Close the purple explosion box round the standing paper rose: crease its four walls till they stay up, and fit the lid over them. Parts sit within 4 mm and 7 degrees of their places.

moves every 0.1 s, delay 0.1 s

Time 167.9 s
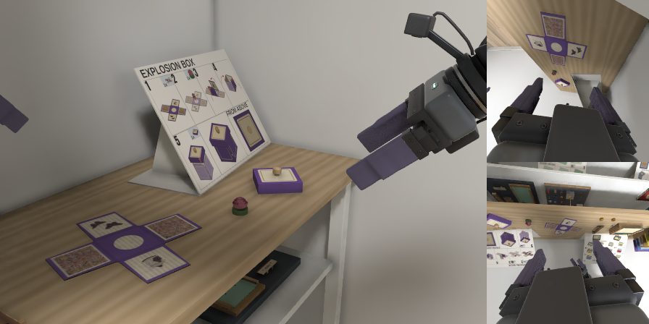C520 R534549383432566531468511406094e581447305 L409549427556577531442510581094e334472344

hold
R498502501499503498500 L503500497498497501500
R494506503497508494492 L507500493495493503492
R488512505493517489500 L513500485490487506500
R483517508491526485487 L521499477485481508494
R480518508491532485500 L525499473484476508500
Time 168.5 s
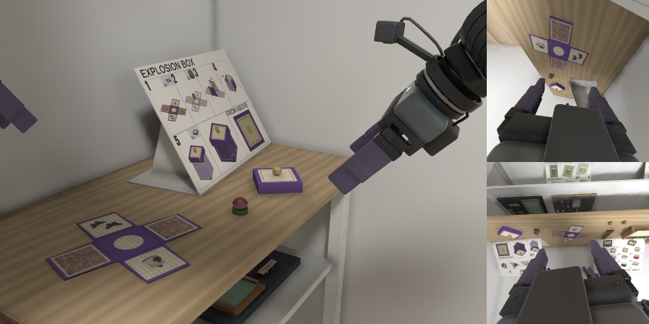C520 R529554385452578539447510416080e581448305 L415549420543586528426516565080e336475345

R479517507493534487494 L525499472485474506494e519520508
R478516506496535491500 L525499471486474504500e523524506
R478515504498535496493 L524499473487474502494e525524505
R479513502500534500500 L524500473488474499500
R479512501502533503494 L524500474489475497494
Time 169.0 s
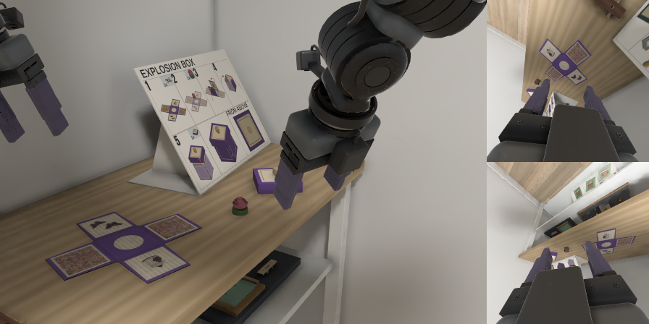C520 R516563388495586551405512471062e572461310 L430548404526594521404524511062e348487347

R480512499503533507500 L523501474489475496500e514510507
R480511498504532510494 L521501475489475495494e505502513
R480509497504531512500 L519502476489476494500e506504504
R481508495504530514494 L519503475488477493494e508507494
R483507493505530516500 L518503476488477493500e508508490
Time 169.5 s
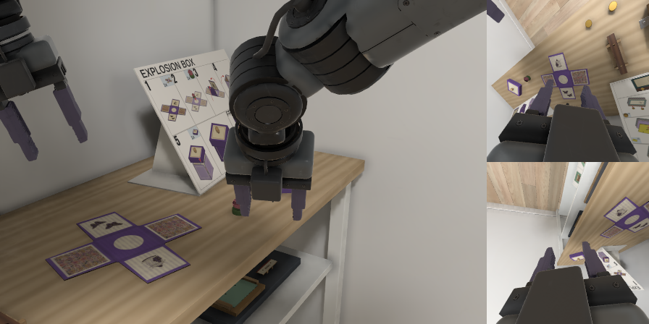C520 R505568386509583555406489531050e561478305 L442549390528595513413531461050e354491348

R483507492505529518494 L516503478489478493494
R483506491504529519500 L514504478489479494500
R484505490503529520494 L513504479489479494494
R485503489503528522500 L512505480489479495500
R486503486503528523494 L511505480489479496493
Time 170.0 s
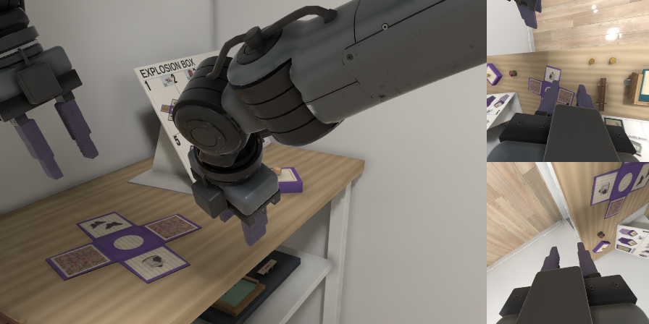C520 R497571381507583555442459570038e554489294 L449551379534594507438528427038e359495337

R487502485502529523500 L510506481489480496500
R487501484501529524494 L507507482490481498494e510503472
R488499483500529524500 L505507482491481500500e511503473
R491499481500529523494 L504508483491481501494e509502476
R491498480499529523500 L502509485492481502500
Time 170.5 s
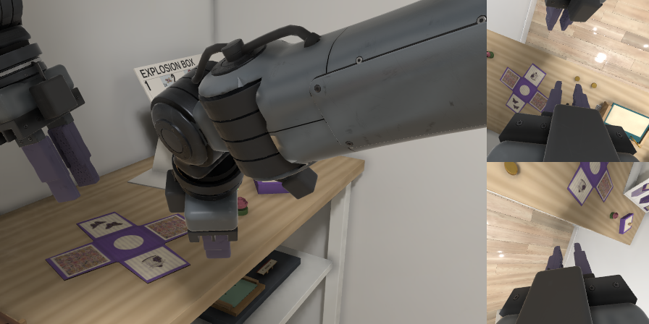C520 R490571371500584554512447584020e546497276 L453555369535594503472513405019e365497323

R492497479498530524493 L501509484492481504494
R493496477498530523500 L499510485493482506500
R494495476497530522496 L497511486495482508495
R496494475496531522500 L494511488496482510500
R497493474496532521493 L492512488497482512494
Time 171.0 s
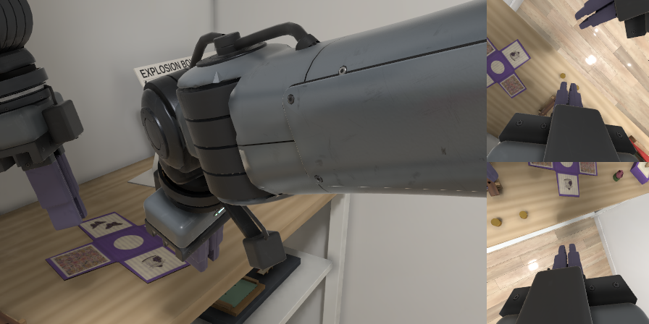C520 R487569358493586551576472559008e537500255 L452561361522598502507500400006e368496315

R498492473497531519500e487496467 L492512489498483513500
R499492474497530517500 L489512491499484515500
R501494479497524512500 L492509493500487513500
R500496486498516508500 L494506495500492509500
R500497493500508504500 L496502498500496504500
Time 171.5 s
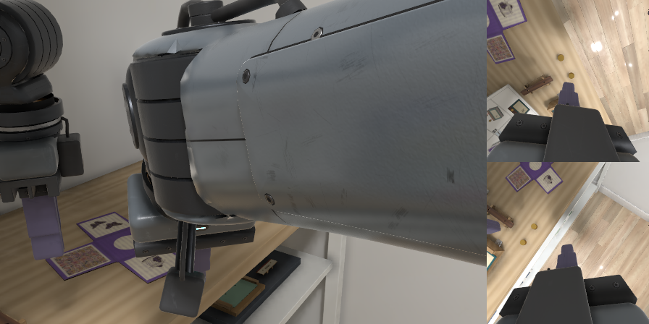C520 R487565345493587549599500514000e531497240 L447567356498600502533503406000e366498324

R501499497500503501500 L499501499500499501500
hold
hold
hold
B503500504
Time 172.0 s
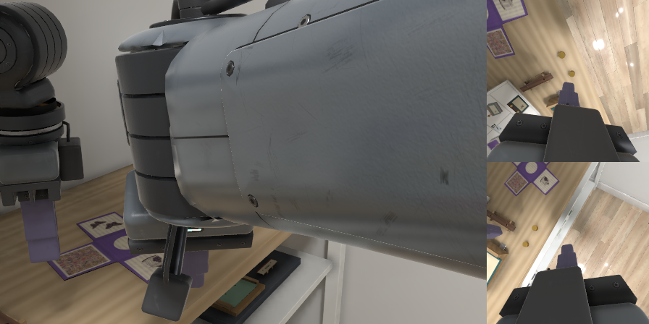C520 R487565345493587549599500513000e530497239 L447567356497600502534503406000e366498325

B509501514
B518503526
B528505539
B536507551
B541508560
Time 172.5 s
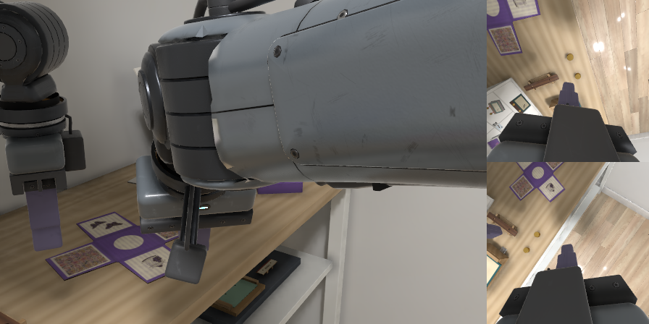C520 R484565363487587548596500527000e541497261 L443567369497600502547503412000e367498326

B546509566
B549510570
B550511573
B549511572
B547510568
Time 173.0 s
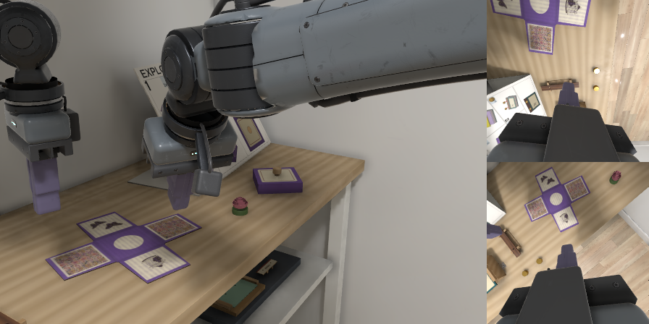C520 R472565397474587543585500552000e555497313 L432567391497600501569503428000e370498329

B543509563
B538508555
B531506545
B523504534
B514502521
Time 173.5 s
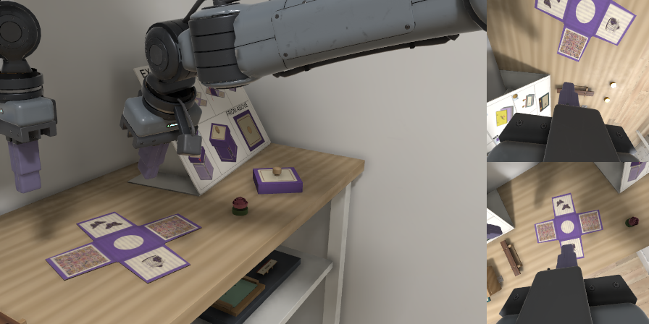C520 R460565416467587538575500566000e555497352 L421567403497600501580503440000e372498332

B505501508
hold
hold
hold
hold
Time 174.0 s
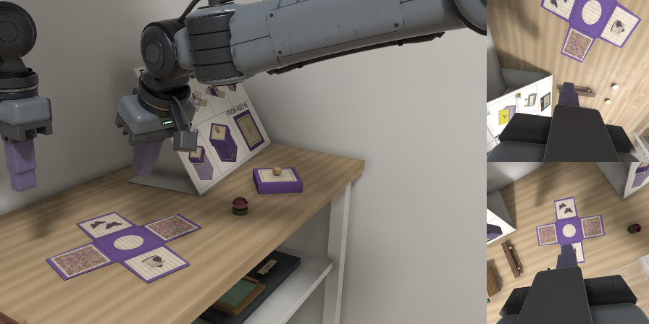C520 R459565417466587537574500567000e555497355 L420567404496600500581503442000e372498332

hold
R500505500 L500505500
R500511500 L500511500
R500519500 L500519500
R501527501 L501527501
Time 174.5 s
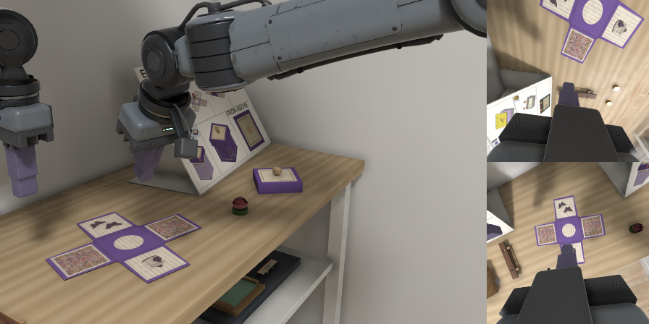C520 R459570417467587537574500567000e554498355 L420572404496600500581503442000e369498335

R501536501 L501535501
R500540500 L501540501
R500537500 L500537500
R501531500 L500531500
R501522500 L501522500
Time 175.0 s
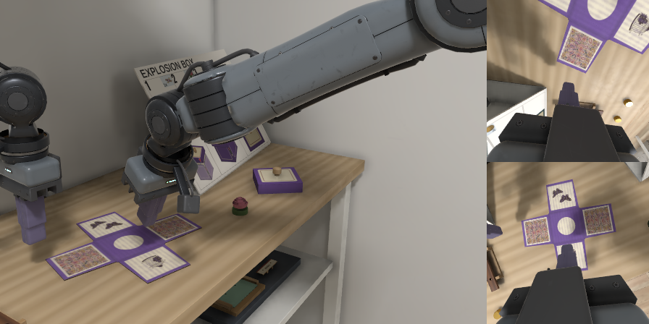C520 R460591417466587537574500567000e548501356 L421593404496600500581503442000e364500347

R500513499 L501513500
hold
R501501500 L500501500
hold
hold
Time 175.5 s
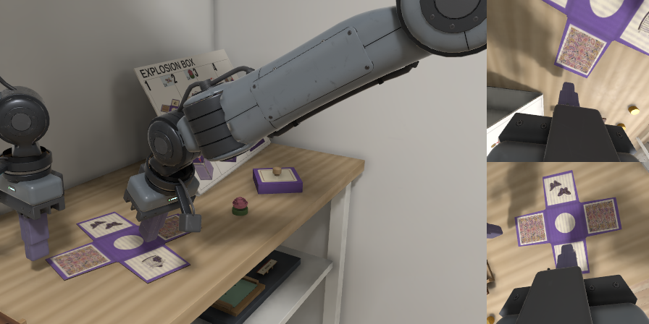C520 R460593417466587537574500567000e546501357 L421595404496600500581503442000e364500349

R500504500 L500505500
R500509500 L501512501
R500514500 L501517501500501500500
R500517500 L501518501
R500515499 L501514501
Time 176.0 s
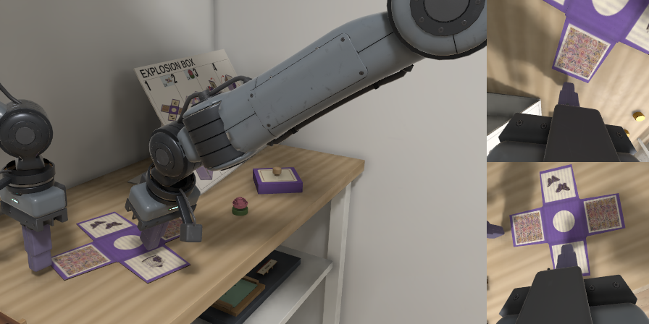C520 R460600417467587537574500567000e543502358 L421603405496600500581503441000e365501352

R500511500 L502509501
R500508500
R500506500
R501505500
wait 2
L503501502
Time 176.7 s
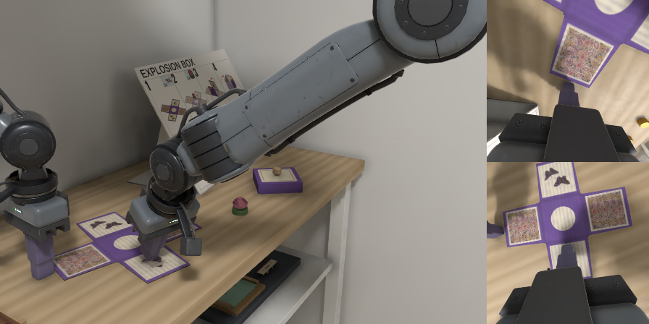C520 R460602417466586537574500567000e542503358 L421604405496600500581503441000e366502353

L505501504
R501505500 L506500505
L507500506
L503499503499500499500
L504497503498500497500
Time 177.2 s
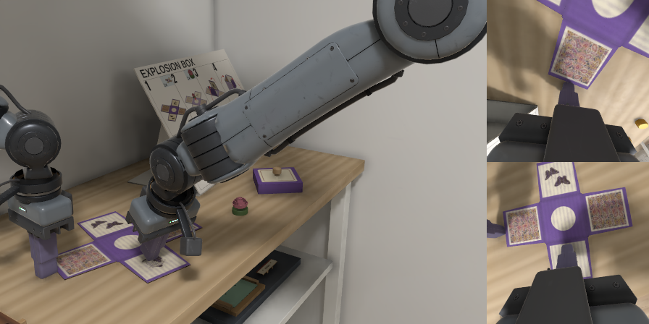C520 R460602418466586537574500567000e542503358 L422604406496600498581502441000e368502354

L504494503495501492500
L504491503493503488500
L504490504494506486500
L505490504496507485500
L505490504499507485500
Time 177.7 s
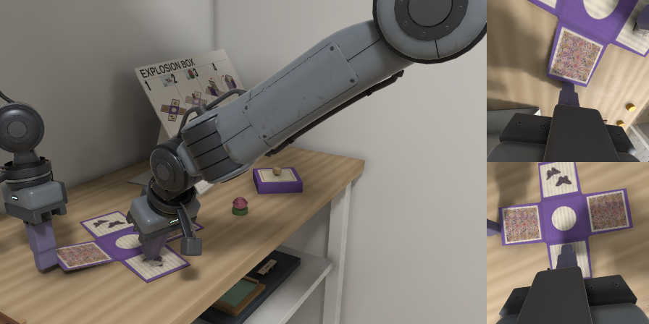C520 R460602418466586538574500567000e542503358 L423600407516598488574481436000e375504349

L506490504502507485500
L506489505507506485500
L507489507511505487500
L509490508513504489500
L511490511515502490500
